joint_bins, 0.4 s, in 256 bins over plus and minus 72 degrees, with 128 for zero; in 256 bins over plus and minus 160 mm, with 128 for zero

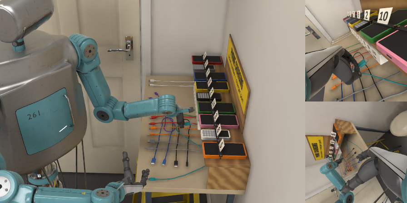R joints 55 8 -64 57 -60 62 -124, 433 125 201, -59 78 21, 35 48 -80, 96, tips 15 -12 123, 21 106 124, 4 106 125. L joints 7 10 24 106 -34 -105 100, 321 534 74, 24 20 -95, 65 -76 0, 0, tips 17 -38 107, 19 -52 109, 7 -45 62. Torso joints 414. Base. Camera 1081 -513 1072, -55 62 -56, 74 67 0

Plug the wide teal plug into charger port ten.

128 128 128 128 128 128 128 255 128 128 128 128 128 128 128 128 128 128 128 128 128 128 128 128 1 127 131 130 127 126 130 128 128 128 128 128 128 128
